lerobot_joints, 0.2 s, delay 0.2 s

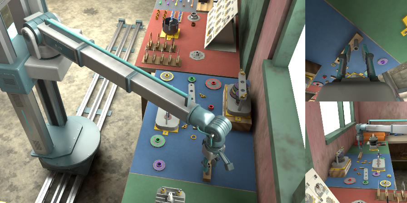R joints 30 90 257 257 0 -90 20, 893 -485 89, 0 0 -100, -77 -64 0, 31. Torso joints 628. Camera 788 -1183 1134, -12 69 -72, 99 17 0
{"j1.pos": 29.9, "j2.pos": 89.9, "j3.pos": 256.6, "j4.pos": 256.6, "j5.pos": 0.1, "j6.pos": -90.1, "j7.pos": 20.4, "grip.pos": 32, "t1.pos": 628.1}

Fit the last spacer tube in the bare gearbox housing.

{"j1.pos": 30.0, "j2.pos": 88.9, "j3.pos": 256.7, "j4.pos": 256.7, "j5.pos": 0.1, "j6.pos": -89.1, "j7.pos": 20.4, "grip.pos": 0, "t1.pos": 628.2}
